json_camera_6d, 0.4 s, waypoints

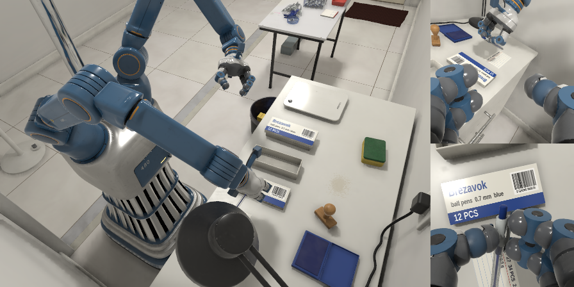R 103 113 771, 41 29 86, 73 46 -51, 5, tips 0 -14 106, 16 14 110, -15 14 110. L 63 -186 894, 1 88 -48, -96 -13 -26, 40, tips 0 32 116, 15 -31 117, -15 -31 117. Camera 1584, -7 -65 -76
{"right": {"position": [0.103, 0.113, 0.771], "rotation": [0.547, -0.837, 0.022, 0.727, 0.462, -0.508], "gripper": 0.005, "thumb": [0.000, -0.014, 0.106], "index": [0.016, 0.014, 0.110], "middle": [-0.015, 0.014, 0.110]}, "left": {"position": [0.063, -0.186, 0.894], "rotation": [0.292, -0.457, -0.840, -0.956, -0.134, -0.259], "gripper": 0.040, "thumb": [0.000, 0.032, 0.116], "index": [0.015, -0.031, 0.117], "middle": [-0.015, -0.031, 0.117]}}

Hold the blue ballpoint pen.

{"right": {"position": [0.089, 0.065, 0.780], "rotation": [0.583, -0.772, -0.253, 0.665, 0.632, -0.398], "gripper": 0.000, "thumb": [0.000, -0.013, 0.106], "index": [0.015, 0.011, 0.107], "middle": [-0.015, 0.011, 0.108]}, "left": {"position": [0.057, -0.154, 0.898], "rotation": [0.384, -0.388, -0.838, -0.922, -0.208, -0.326], "gripper": 0.029, "thumb": [0.000, 0.028, 0.116], "index": [0.015, -0.026, 0.117], "middle": [-0.015, -0.026, 0.117]}}
